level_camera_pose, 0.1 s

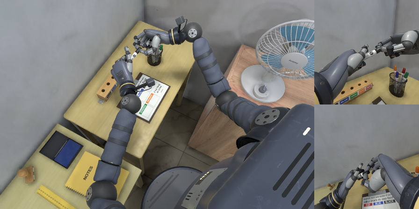R -54 623 531, -69 41 -60, -67 -3 75, 2, tips 19 34 107, 19 57 109, 6 45 63, -10 43 56, -22 41 51. L -88 689 530, 19 55 81, 64 56 -53, 0, tips 58 -99 78, 22 -47 69, 5 -50 65, -12 -48 61, -29 -45 58. Base. Camera 869, 3 90 44, 100 -4 0
R487656383431541440433497575002t500500500i500500500m500500500r500500500l500500500 L478672383519555581564556447000t500500500i500500500m500500500r500500500l500500500 B500500500

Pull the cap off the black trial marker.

R486656383431541440433497574000t500499500i500501500r500499500l501499501 Lt506503501i501500495m500499496r500499497l500500499
